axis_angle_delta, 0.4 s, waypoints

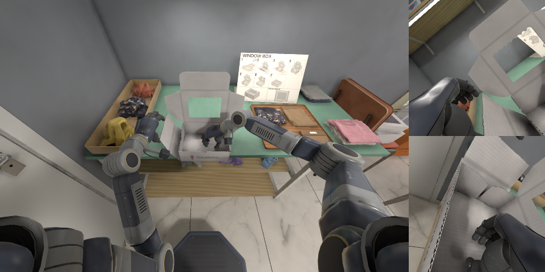R 545 -36 17, 0 0 -100, 34 94 0, 32, tips 15 24 124, 21 71 125, 4 71 125, -13 72 121, -27 73 110. L 518 185 163, 61 -6 -79, -78 7 -62, 72, tips 14 -4 124, 21 -90 125, 4 -91 125, -13 -91 122, -28 -92 108. Base. Head 0 49. Camera 109 0 585, 66 0 -75, 0 -100 0

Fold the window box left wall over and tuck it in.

right position: -0.1 0.0 -0.7; rotation: 0.00 -0.47 0.88 0.3; gripper: 3.3; thumb: -0.1 0.0 0.0; index: 0.0 0.1 0.0; middle: 0.0 0.0 0.0; ring: 0.0 0.0 0.1; little: 0.0 0.0 0.0
left position: 0.5 -5.0 2.0; rotation: 0.12 0.06 0.99 1.8; gripper: 7.1; thumb: 0.0 -0.1 0.0; index: 0.0 0.0 0.0; middle: 0.0 0.0 0.0; ring: 0.0 0.0 0.0; little: 0.0 0.0 0.0
base: 0.0 0.0 0.0
